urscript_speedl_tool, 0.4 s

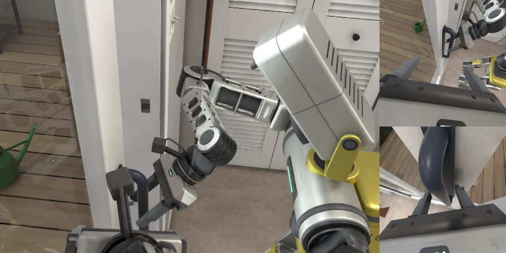R -69 608 487, -71 67 -22, -30 0 96, 58. L -64 439 302, -17 68 71, 98 15 10, 110. Camera 1703, 4 62 78, 100 -6 0

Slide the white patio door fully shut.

speedl(in_tool([0.000, 0.000, 0.000, 0.00, 0.00, 0.00]), a=5) # right
rq_move(220) # right
speedl(in_tool([0.000, 0.000, 0.000, 0.00, 0.00, 0.00]), a=5) # left
rq_move(0) # left
